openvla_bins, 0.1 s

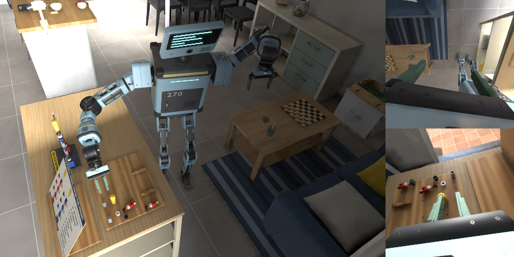R -468 321 1445, 30 95 5, -88 30 -38, 29. L 364 -230 1523, -8 70 71, -97 13 -23, 110. Base. Camera 1403, 8 -70 -71

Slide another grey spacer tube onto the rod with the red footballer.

127 137 127 128 128 128 67 128 128 128 128 128 128 255 128 128 128
